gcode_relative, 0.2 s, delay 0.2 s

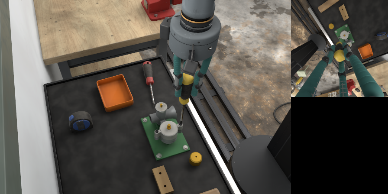R 615 31 1211, 2 0 -100, 97 25 1, 31. Base. Camera 850 456 1775, -18 -60 -78, -95 32 -2

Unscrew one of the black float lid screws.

G91 G1 X-0.1 Y0.8 Z0.0 A0.3 B-0.1 C-25.8 S0.9
